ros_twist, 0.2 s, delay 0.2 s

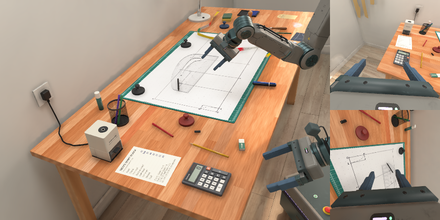R 607 -355 223, 49 -43 -76, 50 -57 65, 60. L 700 251 197, 79 -37 -50, -45 -89 -5, 110. Camera 1067 736 832, -17 -80 -58, -95 29 -11

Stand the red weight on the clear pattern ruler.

right_twist: {linear: {x: 0.096, y: 0.058, z: -0.007}, angular: {x: 0.60, y: -0.15, z: -0.40}}
right_gripper: {position: 0.060}
left_twist: {linear: {x: 0.000, y: 0.000, z: 0.000}, angular: {x: 0.00, y: 0.00, z: 0.00}}
left_gripper: {position: 0.110}
